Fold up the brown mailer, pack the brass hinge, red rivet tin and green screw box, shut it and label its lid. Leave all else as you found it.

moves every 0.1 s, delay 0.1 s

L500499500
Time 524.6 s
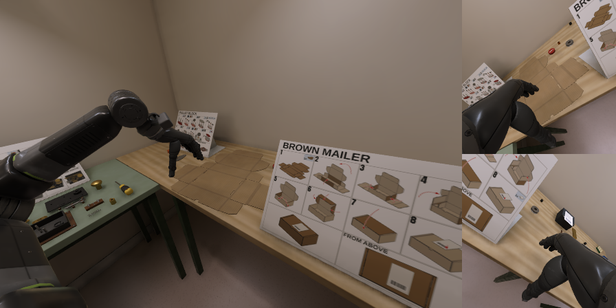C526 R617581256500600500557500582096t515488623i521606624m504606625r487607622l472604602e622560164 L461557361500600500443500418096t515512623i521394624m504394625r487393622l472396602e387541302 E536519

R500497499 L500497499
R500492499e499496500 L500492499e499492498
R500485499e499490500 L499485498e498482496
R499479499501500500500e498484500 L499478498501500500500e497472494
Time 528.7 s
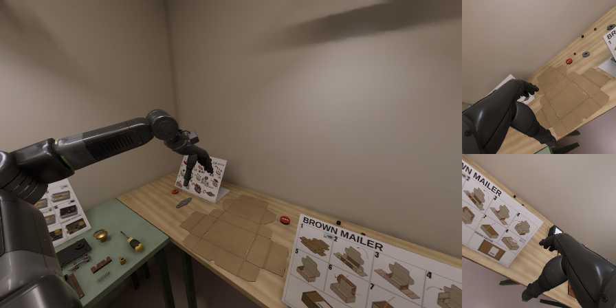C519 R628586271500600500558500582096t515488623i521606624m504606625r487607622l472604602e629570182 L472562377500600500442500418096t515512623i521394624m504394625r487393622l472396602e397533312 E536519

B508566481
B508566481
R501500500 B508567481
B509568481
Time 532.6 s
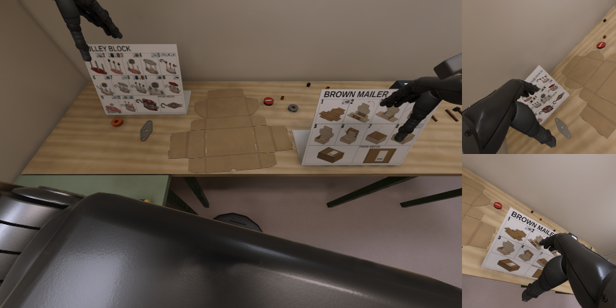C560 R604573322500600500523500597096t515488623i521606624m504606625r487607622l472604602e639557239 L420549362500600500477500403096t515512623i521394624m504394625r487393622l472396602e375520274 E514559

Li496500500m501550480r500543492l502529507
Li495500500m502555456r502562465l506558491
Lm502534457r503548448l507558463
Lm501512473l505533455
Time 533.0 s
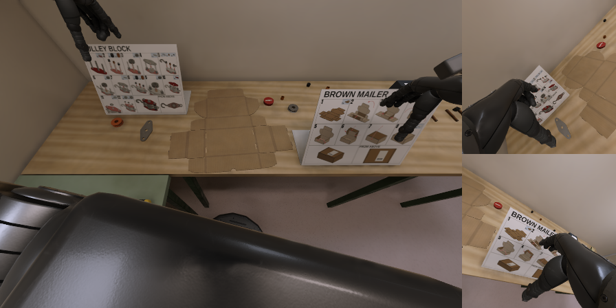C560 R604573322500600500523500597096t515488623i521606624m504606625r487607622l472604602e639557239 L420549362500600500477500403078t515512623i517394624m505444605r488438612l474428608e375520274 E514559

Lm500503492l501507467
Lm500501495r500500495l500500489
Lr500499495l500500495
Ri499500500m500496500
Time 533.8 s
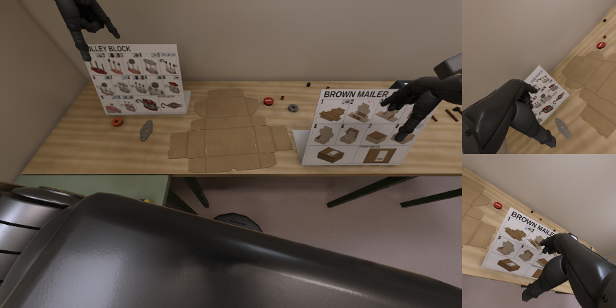C560 R604573322500600500523500597089t515488623i518606624m504579621r487587622l472595606e639557239 L420549362500600500477500403071t515512623i515396624m506456575r490460566l478461560e375520274 E514559

Rm501488473r502478458l505467455
Rr501497480l501493467
Rm500499495r500500495l500500489
Rr500500498l501500498
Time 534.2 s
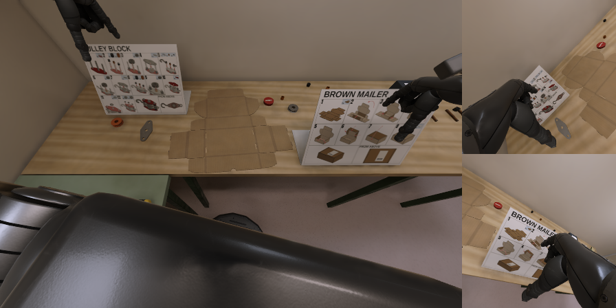C560 R604573322500600500523500597072t515488623i515605624m506544578r490539571l478539565e639557239 L420549362500600500477500403071t515512623i515396624m506456575r490460566l478461560e375520274 E514559

Rr500501497l501500498
Rr500501497l500501497
Rr500500498l500500498
R499500501500500501500r500500499l500500499
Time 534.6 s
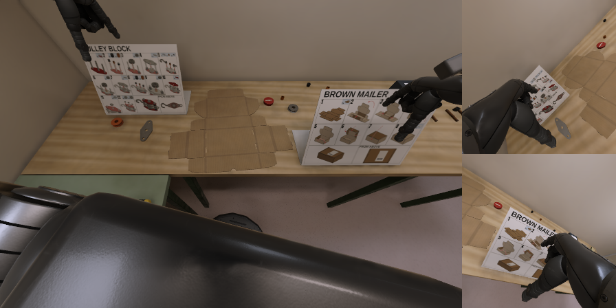C560 R604573322500600500523500597072t515488623i515605624m506544575r490540567l479539560e639557239 L420549362500600500477500403071t515512623i515396624m506456575r490460566l478461560e375520274 E514559

R495501503501500503500
R489503505502501506500
R483504507502501509500e499501504
R477505509503501512500e499500504
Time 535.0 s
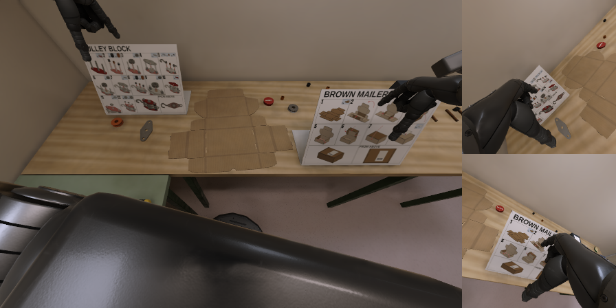C560 R600574323494600501524500597072t515488623i515605624m506544575r490540566l479539560e638558239 L420549362500600500477500403071t515512623i515396624m506456575r490460566l478461560e375520274 E514559

R471505511503501515500e499502506
R465506512503502518500e498506509
R460505512502502521500e498505510
R454505512501503525500e498505510
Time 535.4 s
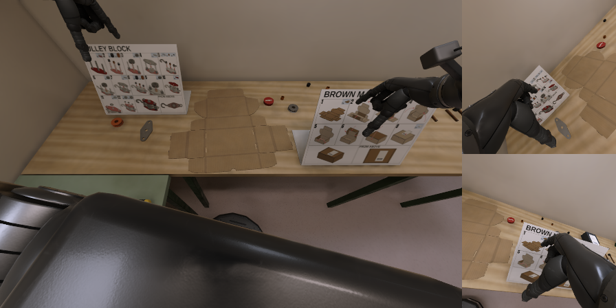C560 R587576328473596505526502597072t515488623i515605624m506544575r490540566l479539560e638559242 L420549362500600500477500403071t515512623i515396624m506456575r490460566l478461560e375520274 E514559

R450503511500504529500e497506511
R447501509498505532500e496507512
R444498506496505535500e496506512
R441495503493505538500e496507512
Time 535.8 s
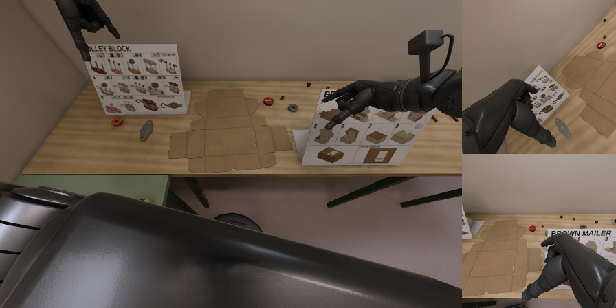C560 R565577332438578506528515595072t515488623i515605624m506544575r490540566l479539560e637561247 L420549362500600500477500403071t515512623i515396624m506456575r490460566l478461560e375520274 E514559

R441492500489506541500e495508513
R442489498485506543500e494508515
R445486497481506545500e494508515
R449483496477506546500e493510516
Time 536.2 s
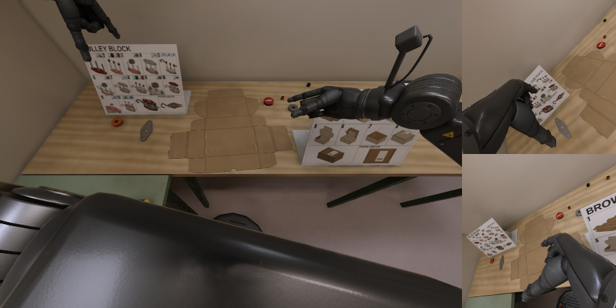C560 R540571332406533503519545588072t515488623i515605624m506544575r490540566l479539560e635564252 L420549362500600500477500403071t515512623i515396624m506456575r490460566l478461560e375520274 E514559

R455482495473506547500e492511515
R460482494468505548500e490512516
R466482495465504548500e490510516
R472484497462502547500e490509517
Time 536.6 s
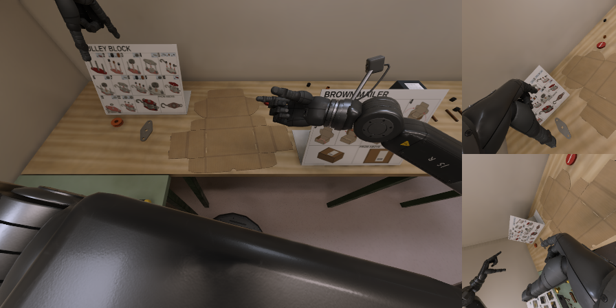C560 R522562330405471511484577562072t515488623i515605624m506544575r490540566l479539560e631568259 L420549362500600500477500403071t515512623i515396624m506456575r490460566l478461560e375520274 E514559

R478487499459501547500
R483492501457500546500
R487497502456499546500e488510516
R490503503455499545500e487509516
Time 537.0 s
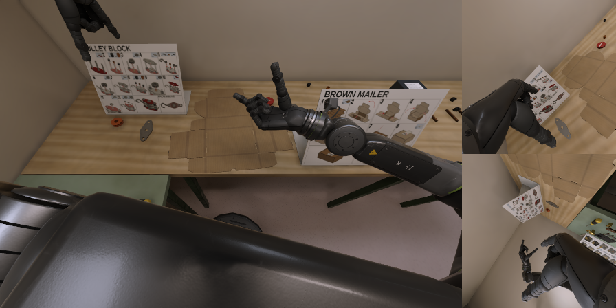C560 R514556331438434542433573516072t515488623i515605624m506544575r490540566l479539560e627572265 L420549362500600500477500403071t515512623i515396624m506456575r490460566l478461560e375520274 E514559

R493507504455498545500e487508516
R496514504456498544500e486510515
R497519503457498543500e486510514
R498523502458498542500e486510513
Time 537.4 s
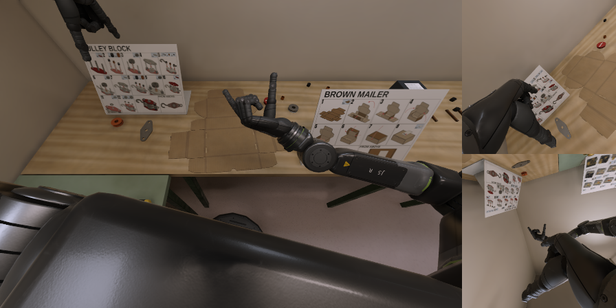C560 R512561335476447581403519483072t515488623i515605624m506544575r490540566l479539560e622576272 L420549362500600500477500403071t515512623i515396624m506456575r490460566l478461560e375520274 E514559

R499525500461498540500e486508513
R500528499463499539500e487507512
R501529497465501537500e487507512
R501530495467502536500e486508511
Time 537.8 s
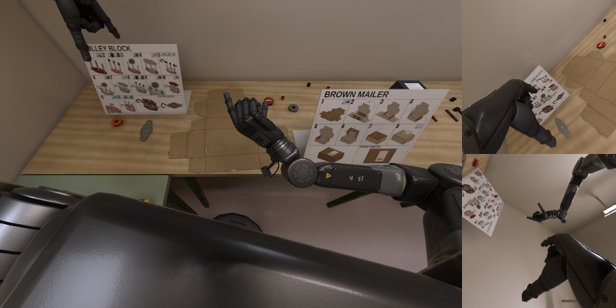C560 R512573336492490599411457488072t515488623i515605624m506544575r490540566l479539560e617579277 L420549362500600500477500403071t515512623i515396624m506456575r490460566l478461560e375520274 E514559

R502530493471503533500e487507511
R503528492474504530500e487505510
R504527491476505528500e488505509
R505525491479506526500e488505508
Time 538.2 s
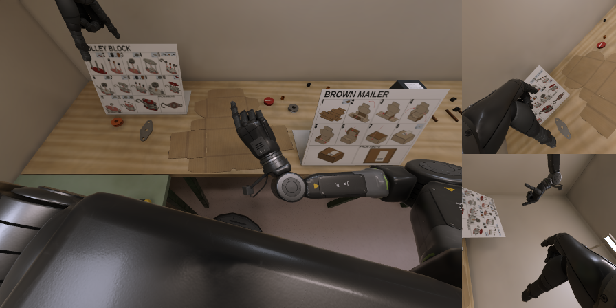C560 R513587333492527596439423517072t515488623i515605624m506544575r490540566l479539560e612582281 L420549362500600500477500403071t515512623i515396624m506456575r490460566l478461560e375520274 E514559

R506523490481507523500e489505507
R506521490484507521500e489505507
R505518491487506518500e491504506
R505515491489506515500e491503506
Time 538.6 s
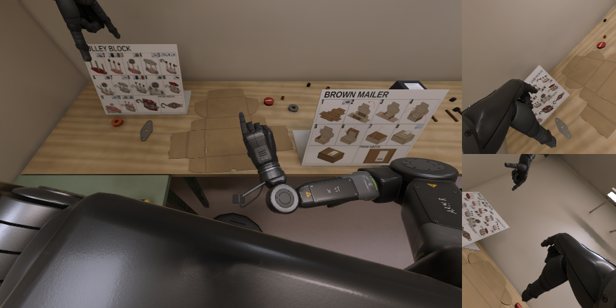C560 R515597329489547587468415542072t515488623i515605624m506544575r490540566l479539560e608584283 L420549362500600500477500403071t515512623i515396624m506456575r490460566l478461560e375520274 E514559

R505512492490506512500e493503505
R505510493493505510500e494503504
R504508495495504508500e495502503
R504505496496503506500e496501502
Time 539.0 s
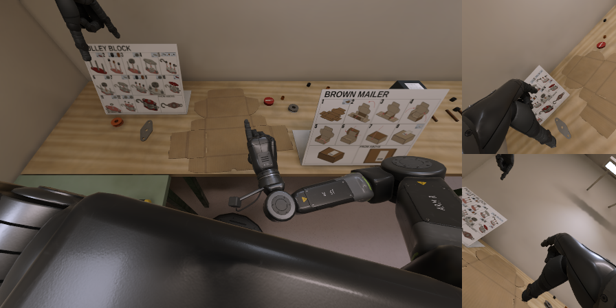C560 R516603325486556582485417554072t515488623i515605624m506544575r490540566l479539560e605585285 L420549362500600500477500403071t515512623i515396624m506456575r490460566l478461560e375520274 E514559

R503503498e498500501
hold
R501500500500500500500
hold
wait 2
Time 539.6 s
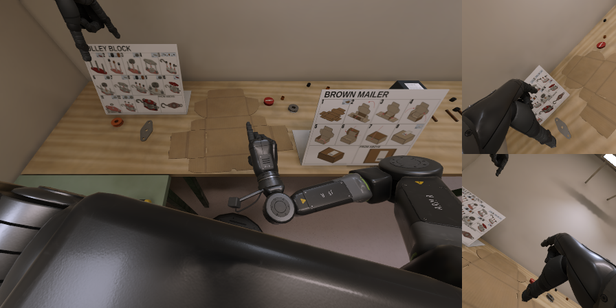C560 R517604325485557581490418556072t515488623i515605624m506544575r490540566l479539560e604585285 L420549362500600500477500403071t515512623i515396624m506456575r490460566l478461560e375520274 E514559

hold
R502498499
hold
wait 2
R476492500488501498500t500502501i500492502e473503518 L517519488500508500500t500498501i500502501
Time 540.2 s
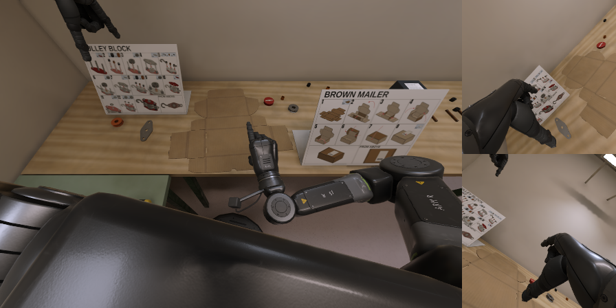C560 R517604325485557581490418556072t515488623i515605624m506544575r490540566l479539560e604585285 L420549362500600500477500403071t515512623i515396624m506456575r490460566l478461560e375520274 E514559

R453486499476501496500t500507502i500487502e447503533 L532539477500517500500t500493501i500508501
R451492499469500495500t500512501i500484497e446501532 L539551470500522500500t500488501i500512501
R472508500467499494500t500513501i500488494 L539551470500522500500t500486501i500512497
R504529503468499495500i500489487 L541549471500522500500i500511491
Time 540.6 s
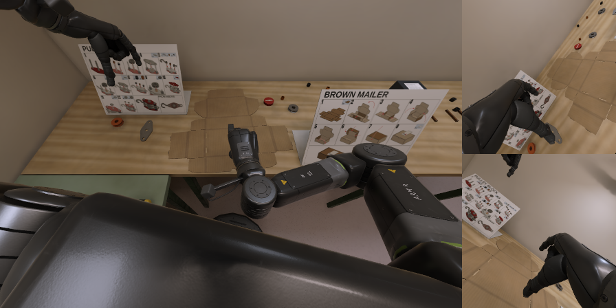C560 R502602324490580559486441579056t515496625i515589624m506544575r490540566l479539560e589586294 L432565354500600500456500410058t515504624i515407626m506456575r490460566l478461560e372533274 E514559

R527543504470500496500i501490486 L544548473500522500500i500511484e501554512
R537551505475500496500t500502497i500497492 L541547479500521500500t500499497i501509485e505546512
R534549505480500497500t500506492i500497495 L537544487500519500500t500496493i500503492e509545515
R525553504485500498500t500510485i500499498 L536546496500519500500t500490486i500502497
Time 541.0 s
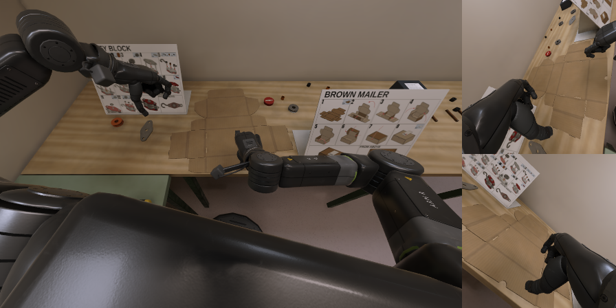C560 R511620324496597524483476596042t515504624i516579610m506544575r490540566l479539560e595587290 L447584344500600500431500427042t515495624i516422609m506456575r490460566l478461560e371554279 E514559

R515563503491500498500t500511484e511516482 L538552503499522500500t500489484
R507555501496500499500t501511497i501494498m500500499r500500499l500500499e503516486 L539555511499523500500t501491495i501505499m500500499
R504530500t499496504i500500499l501500500 L539554519500523500500t500491504i501511497m500500497r500500498l501499498
Rt500500497i500501500l500500501 L538552525501522500500t500501499i500499500m500501500r500500501l501500500
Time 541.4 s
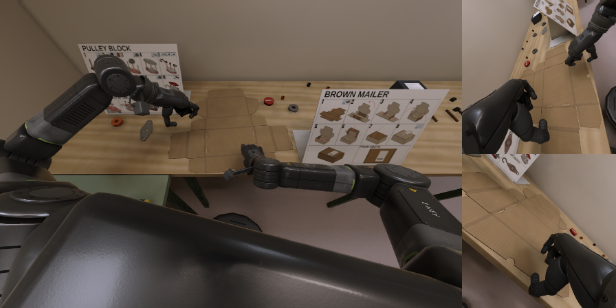C560 R517642325498599512483488598027t516518612i516575607m506544574r490540566l479539559e601592283 L463605346500600499413500451028t516483611i516425607m506456574r490460566l478461560e381577289 E514559

R502499499500500500500t500505495i501496499m500500499r500500499l500500499 L537551527501522500500t499499496i500501500m500501500r499500500
Rt500499496i500501500m500500501r500500501l499500500 L535551527501520500500t500504494i499494501m500500502r500500501l500500501
Rt500498500i500499500m500500501l501500500 L532551526501518500500t500502496
Rt500498498i499504501r500500501l500500501 L524551521501515500500
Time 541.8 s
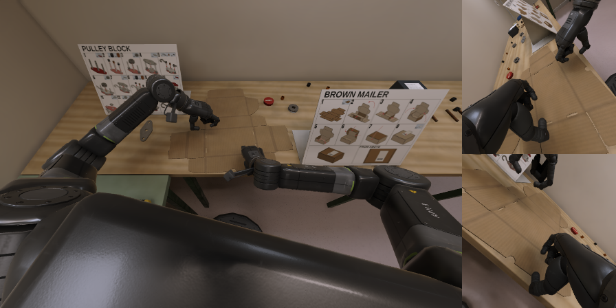C560 R517642325498599512483488598027t516517609i517575607m506544574r490540566l478539559e601592282 L477627357500600499402500479027t516483609i516425607m506457574r490460566l479461560e398593300 E514559

L516550513501510500500
L507537505501504500500
L502519501
hold
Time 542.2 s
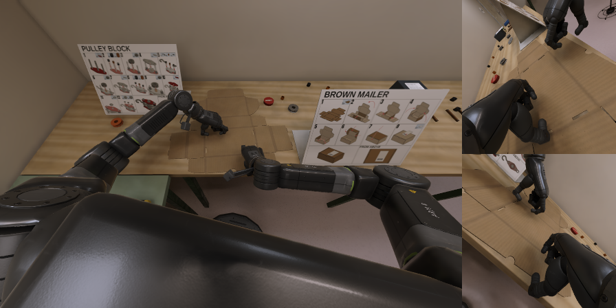C560 R517642325498599512483488598029t516517607i516577608m506544575r490540566l478539560e601592282 L482644362500600500400500491029t516484607i516423607m506456575r490460566l479461560e409600304 E514559

hold
L501498499500500500500
L501499499
R502503499 L502504499
R503506499 L503508499
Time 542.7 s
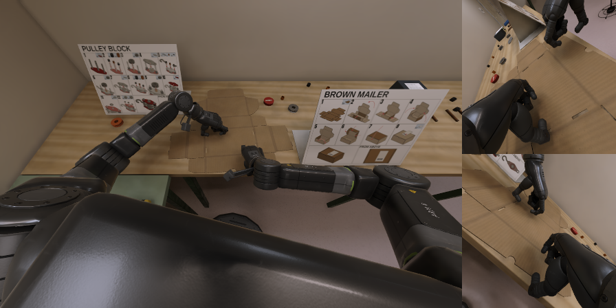C560 R517642325498599512483488598029t516517607i516577608m506544575r490540566l478539560e601592282 L482645362500600500400500491029t516484607i516423607m506456575r490460566l479461560e410601304 E514559

R503506499 L503510499
L501509499
L500509499
L500508499
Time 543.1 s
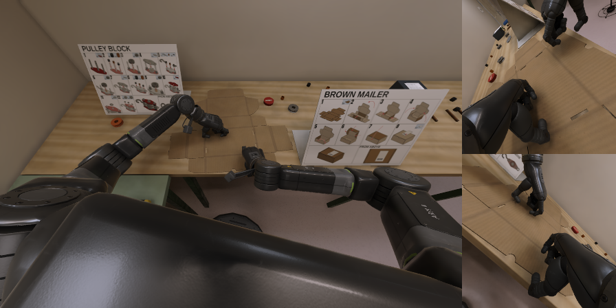C560 R517645325498599512483488598029t516517607i516577608m506544575r490540566l478539560e601593281 L483649362500600500400500491029t516484607i516423607m506456575r490460566l479461560e411602303 E514559

L501506499
hold
hold
Li500499501
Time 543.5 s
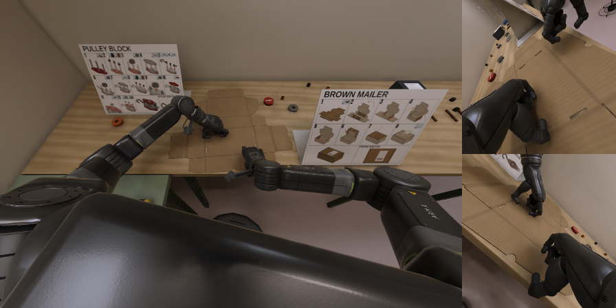C560 R517644325498599512483488598029t516517607i516577608m506544575r490540566l478539560e601593282 L483650363500600500400500491029t516483607i516423607m506456575r490460566l479461560e411602304 E514559

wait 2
R500507500 L501510499
R500514500 L501514499
R500516501 L501515498t499500500
R501511503
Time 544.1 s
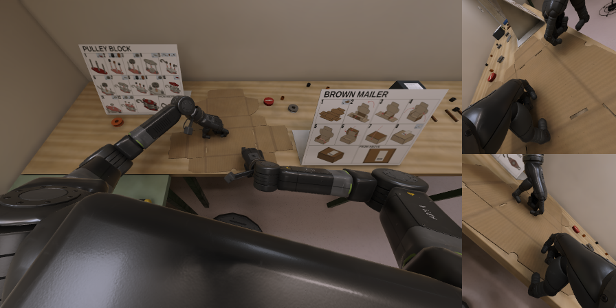C560 R517647325498599512483488598029t516517607i516577608m506544575r490540566l478539560e601595282 L483650363500600501400500491029t517483607i516423607m506456575r490460566l479461560e412602304 E514559

R501506505 Li499499502
R501503506
R501503508 L501515499
R501503508
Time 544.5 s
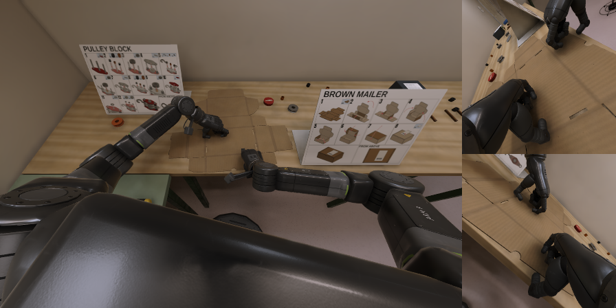C560 R517649327498599512483488598029t516517607i516577608m506544575r490540566l478539560e600596282 L483650364500600501400500490029t516483606i516423607m506456575r490460566l479461560e412602305 E514559

R502503508t501500500
R502503508 Lt499500501
R502501507
R502499506502500500500
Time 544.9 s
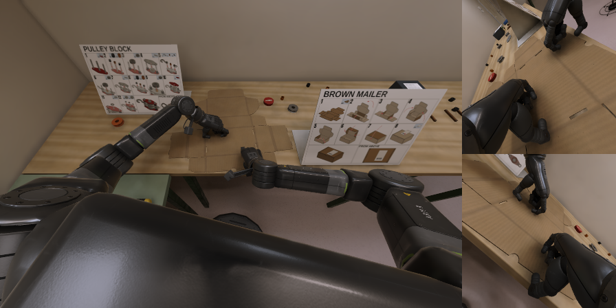C560 R517649328498599511482488598030t516516607i516577608m506544575r490540566l478539560e600595283 L483650364500600501400500490029t516483607i516423607m506456575r490460566l479461560e412602305 E514559

R502496505510500502500e504503494
R501492503519500504500e507509486
R501488501525500505500t500502499e507514480
R500484500526500505500t500503498e505514480 Lt498501501i499498503
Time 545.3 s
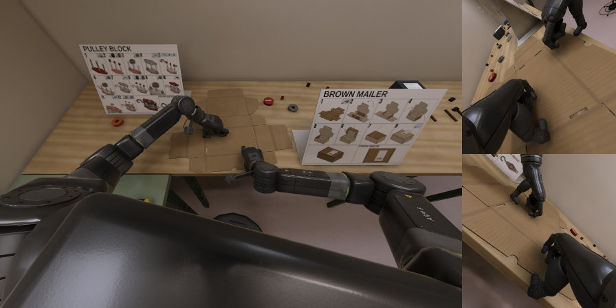C560 R517648329496597523483476596031t516515608i516577608m506544575r490540566l478539560e601596280 L483650364500600501400500490029t517483607i516423607m506456575r490460566l479461560e412602305 E514559

R500482503518500503500
R500481507t500503498
R500482512497501500500
R500481516491501499500t500499500
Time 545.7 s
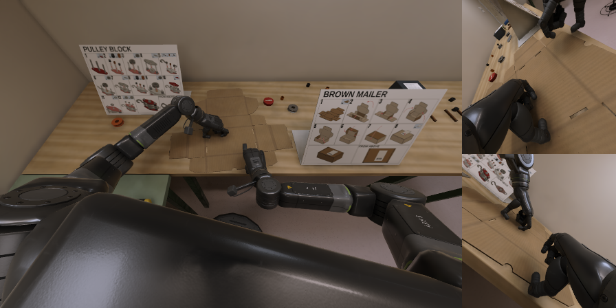C560 R517641330492588546484453587028t516518606i516577608m506544575r490540566l478539560e603599275 L483650364500600501400500490029t517483607i516423607m506456575r490460566l479461560e412603305 E514559

R498482522485500497500
R498484527480499496500e492471532
R498489532480500497500e489470532 Lt497501500i499497502
R497493535482500498500
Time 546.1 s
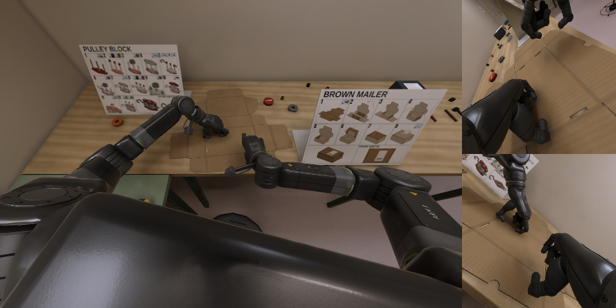C560 R516635337495596529483470594028t516517606i516577608m506544575r490540566l478539560e601592284 L483650364500600501400500490029t517483607i516423607m506456575r490460566l479461560e412603304 E514559

R497500535487500498500
R498505534492500499500
R499511530
R499512528
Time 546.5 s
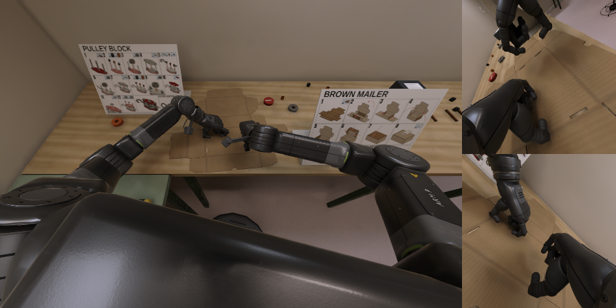C560 R515634349498599511482489598029t516517606i516577608m506544575r490540566l478539560e595584293 L484649364500600501400500490029t516483607i516423607m506456575r490460566l479461560e412602304 E514559

R499513521 Li499496502
R500512515
R500508509
R501503503e499498501 Lt497501501
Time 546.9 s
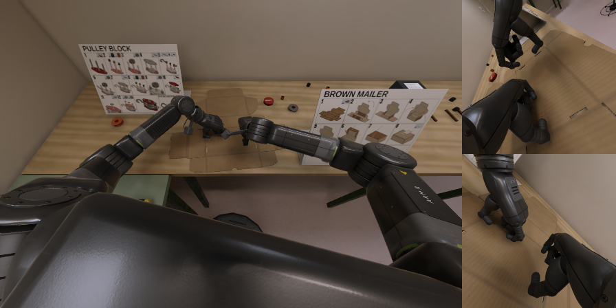C560 R514638358498599510483490598029t516517606i516577608m506544575r490540566l478539560e591585294 L483649364500600501401500490029t516483607i516423607m506456575r490460566l479461560e412602304 E514559

R502493492
R503486483
R504484475
R506488472 Li499496503
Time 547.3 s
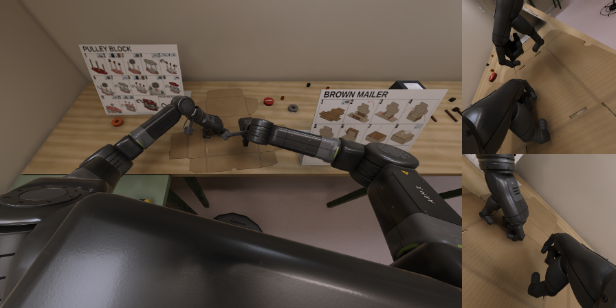C560 R514637355498599510483489598029t516517606i516577608m506544575r490540566l478539560e593585294 L483650364500600501400500490029t516483607i516423607m506456575r490460566l479461560e412603304 E514559

R519497475499498500500e524497487
R533506481499497500500e534495480
R543511484499496500500
R544513485498496500500 Lt496501501
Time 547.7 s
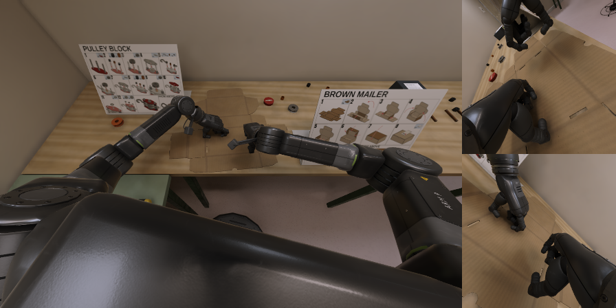C560 R521634345498599510481489598029t516517606i516577608m506544575r490540566l478539560e602583289 L484649364500600501401501490029t516483607i516423607m506456575r490460566l479461560e412603304 E514559

R544513485498495500500
R541511489499494500500
R529501508499490499500e521480487
R513490529499483500500e506471509 Li499495503
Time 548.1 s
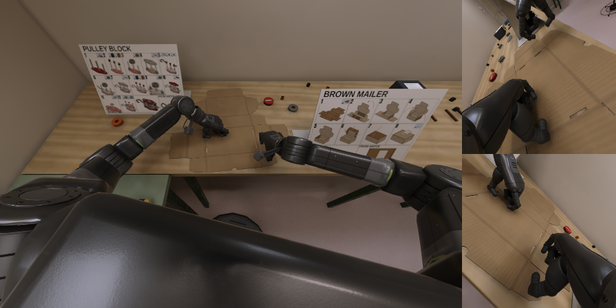C560 R538639339497600509474491596029t516517606i516577608m506544575r490540566l478539560e616581276 L483649364500600501401500490029t516483607i516423607m506456575r490460566l479461560e411603304 E514559

R495485539499475500500e495466524
R482489535499469500500
R475491525500467500500
R473494515500468500500 Lt497501500
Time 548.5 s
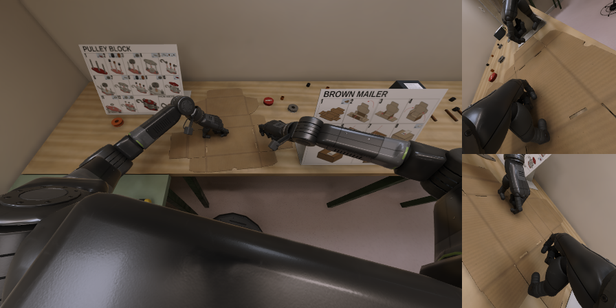C560 R538635350495600507445492583029t516517606i516577608m506544575r490540566l478539560e616569283 L483649364500600501401500490029t516483607i516423607m506456575r490460566l479461560e411603304 E514559

R473497508500469500500
R473500503500469501500
R472503499500468501500e478523511
R471507494500466501500e475533509
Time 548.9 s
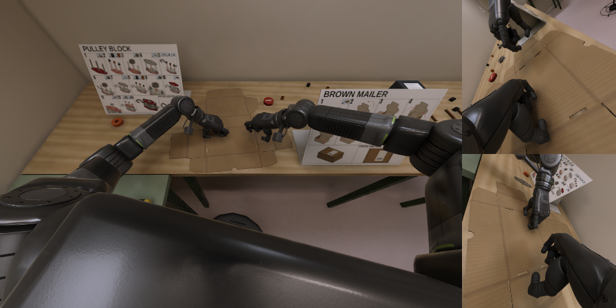C560 R528634354493600505416492553029t516517606i516577608m506544575r490540566l478539560e608563292 L483650364500600501400501490029t516483607i516423607m506456575r490460566l479461560e411603304 E514559

R471510489500465501500
R473513486500467501500 Lt498501501
R477516484500471500500
R494509492500480500500
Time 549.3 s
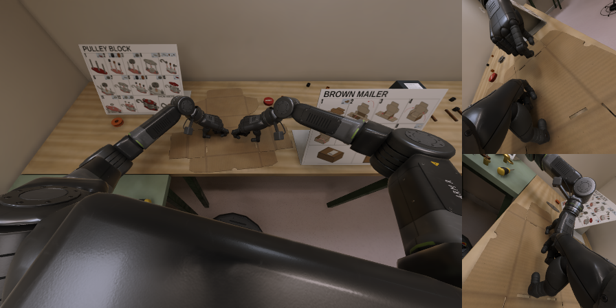C560 R516637350491600501401491509029t516517606i516577608m506544575r490540566l478539560e597575296 L483649364500600501400501490029t516483607i516423607m506456575r490460566l479461560e411603304 E514559

R516495506500490500500
R525474514
R515457511e511474503
R503457519500500497500 Li499495503
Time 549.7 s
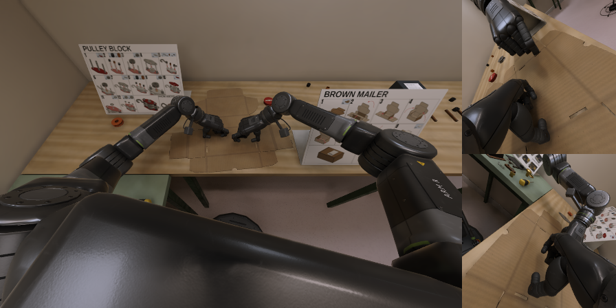C560 R518635349491600499401491491029t516517606i516577608m506544575r490540566l478539560e594575297 L484649363500600501400501490029t516483607i516423607m506456575r490460566l479461560e412603304 E514559

R496471537500500494500
R495486538500500494500
R497495522500500496500
R501500507 Li499494502
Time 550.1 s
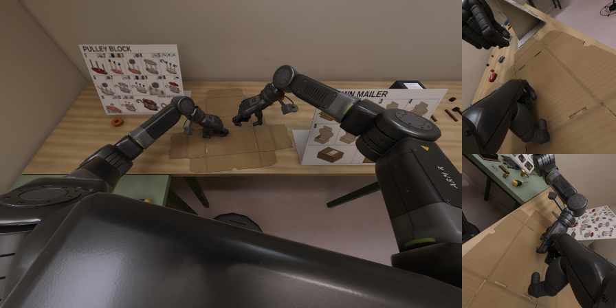C560 R518622360497600500400497491029t516517606i516577608m506544575r490540566l478539560e586566304 L484650363501600501400501490029t516483607i516423607m506456575r490460566l479461560e412603304 E514559

hold
Lt498502500
Li499495503
hold
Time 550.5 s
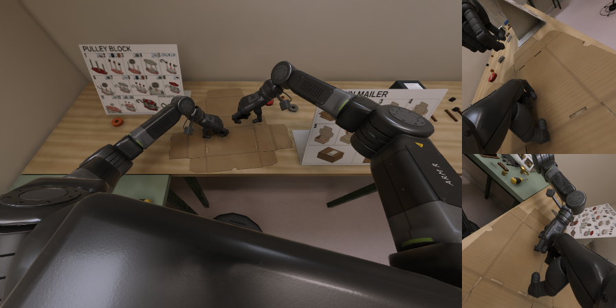C560 R518622362498600500400498491029t516517606i516577608m506544575r490540566l478539560e585566304 L483650363500600501400500490029t516483606i516422607m506456575r490460566l479461560e412603304 E514559

R501501502
R501501503
hold
R500501502 Lt498503501
hold
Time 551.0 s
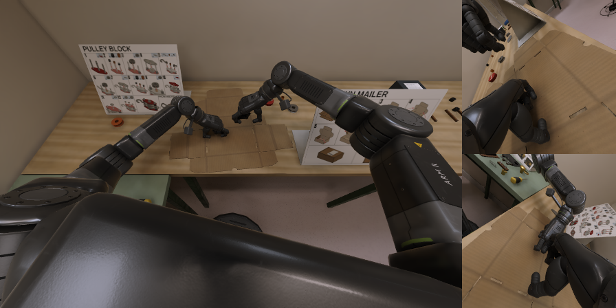C560 R518622362498600500400498491029t516517606i516577608m506544575r490540566l478539560e584566304 L483650363500600501400500490029t516483606i516423607m506456575r490460566l479461560e412603304 E514559

hold
R500521507500500499500
R500542511
R499557509 Lt499502501
R500552505500500499500e476523499
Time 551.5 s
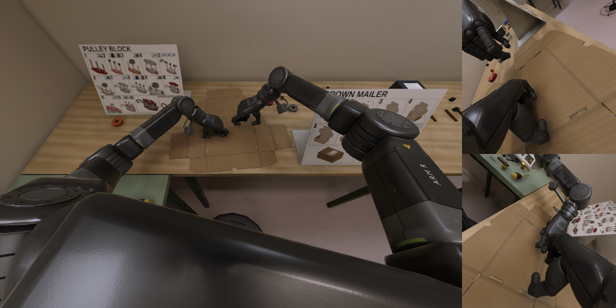C560 R517630364499600500400499491029t516517606i516577608m506544575r490540566l478539560e580570305 L483650364500600501400500490029t516484607i516423607m506456575r490460566l479461560e411603304 E514559

R501536502e484514499
Li499494503
hold
hold
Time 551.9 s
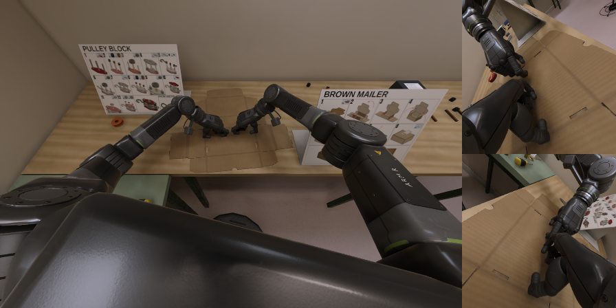C560 R518645365500600500400500491029t516517606i516577608m506544575r490540566l478539560e573577304 L484649363500600501400500491029t516484607i516423607m506456575r490460566l479461560e412602304 E514559

R501500501
R501504502 L499514498
R501511504500498500500 L499512498t498502501
R501516505 L499509498
